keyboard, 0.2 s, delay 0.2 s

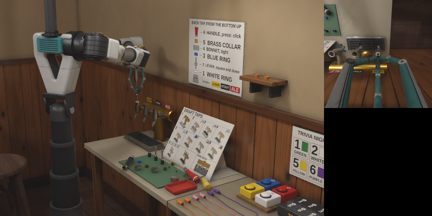R -155 577 2633, 0 100 -2, -4 2 100, 4, tips 0 -10 199, 7 4 200, -7 4 200. Base. Camera 882, 0 25 97, 100 0 0

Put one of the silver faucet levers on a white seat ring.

> d2 f6 s5 i5 j2 x4 thumb 0 4 -2 index -4 -1 -1 middle 4 -2 -2
